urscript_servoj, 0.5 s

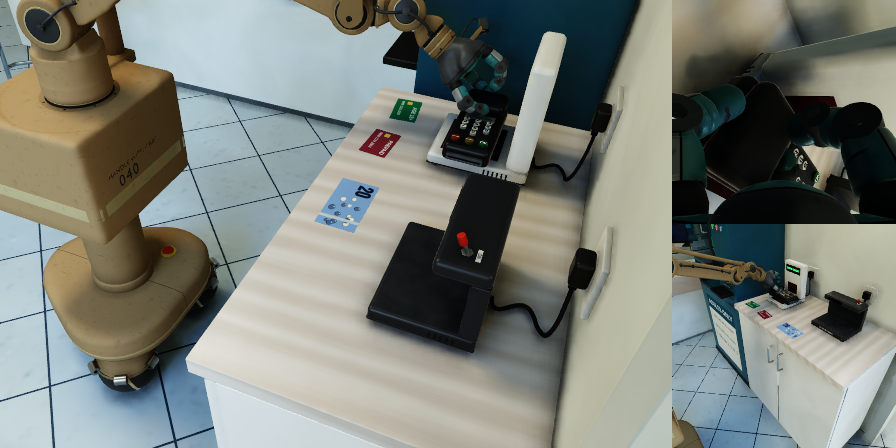R joints -12 57 111 -22 35 81, 918 139 1000, 85 -5 -53, 27 -83 49, 46, tips 0 -42 119, 12 7 107, -38 22 119. Torso joints 44. Camera 1008 -910 1545, -26 70 -66, 93 38 3
servoj([-0.2087, 0.9955, 1.9378, -0.3918, 0.6130, 1.4175])
rq_move(167)
set_thumb([0.000, -0.042, 0.119])
set_index([0.012, 0.007, 0.107])
set_middle([-0.038, 0.022, 0.119])
set_torso([0.044])

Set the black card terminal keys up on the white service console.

servoj([-0.2119, 0.9423, 1.8968, -0.4013, 0.6160, 1.4217])
rq_move(194)
set_thumb([0.000, -0.019, 0.108])
set_index([0.013, 0.007, 0.108])
set_middle([-0.009, 0.005, 0.103])
